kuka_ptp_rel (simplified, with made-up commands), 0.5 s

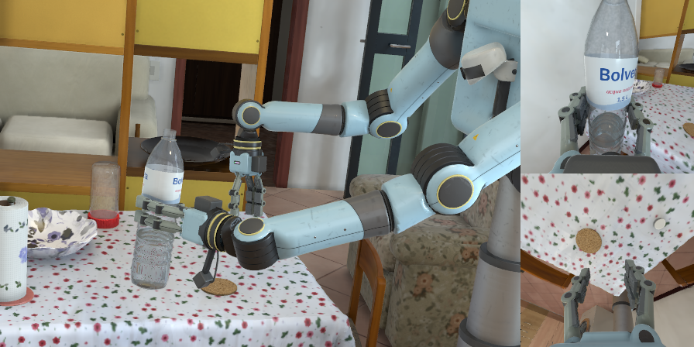R joints 10 36 79 45 -92 -132, 409 -455 164, -1 17 -99, -82 -57 -9, 58. L joints 44 -11 28 97 -47 -122, 694 -63 322, 58 -82 -3, -81 -57 -13, 58. Torso joints 545. Camera 959 1350 838, -29 -91 -29, -96 27 10

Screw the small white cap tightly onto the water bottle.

R: PTP_REL {A1 -8.17, A2 4.85, A3 -8.14, A4 0.38, A5 14.37, A6 -17.48}
L: PTP_REL {A1 0.09, A2 0.02, A3 -0.19, A4 0.11, A5 -0.02, A6 -0.11}
L: GRIP(51.8)
